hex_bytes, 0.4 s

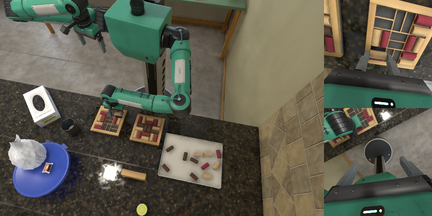R -327 615 694, 0 100 0, -89 0 45, 110. L -268 984 528, -1 100 -1, -98 -1 20, 44. Base. Camera 1049, 0 87 50, 100 0 0

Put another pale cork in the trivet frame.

8008008008008008000008097FD8E1800800800A30800800800
